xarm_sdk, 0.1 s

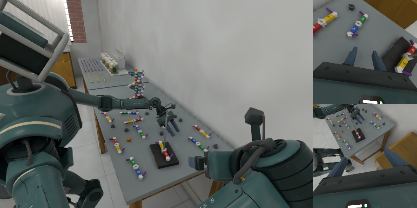R 437 -445 1133, 30 66 -69, 91 -41 0, 110. L 647 18 832, 32 -65 -69, -90 -44 0, 44. Base. Camera 170 -630 1429, 42 78 -46, 89 -45 4
right.set_servo_cartesian([436.6, -445.4, 1132.5, -179.9, -46.7, 65.5])
right.set_gripper_position(850)
left.set_servo_cartesian([647.1, 17.6, 832.3, -180.0, -46.2, -63.7])
left.set_gripper_position(343)
base.move(0.0, 0.0, 0.0)

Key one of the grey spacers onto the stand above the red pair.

right.set_servo_cartesian([436.3, -444.8, 1132.6, -180.0, -46.6, 65.5])
left.set_servo_cartesian([625.7, 48.8, 841.1, -180.0, -46.3, -61.4])
base.move(-0.1, 0.0, 0.0)
